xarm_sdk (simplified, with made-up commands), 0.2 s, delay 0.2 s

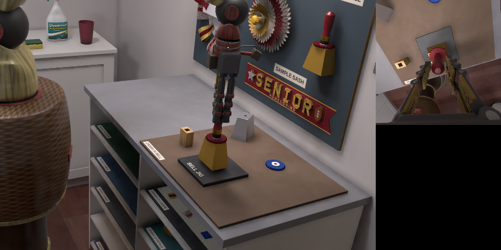R 614 -92 192, 0 0 -100, 15 -99 0, 36. Base. Camera 401 -1279 714, 10 90 -43, 99 -7 9
arm.set_servo_cartesian([614.4, -91.7, 191.8, -180.0, -0.1, 8.8])
arm.set_gripper_position(230)
base.move(0.0, 0.0, 0.0)

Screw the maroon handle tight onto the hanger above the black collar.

arm.set_servo_cartesian([614.3, -92.0, 191.8, -179.9, 0.1, 56.6])
base.move(0.1, 0.0, 0.0)
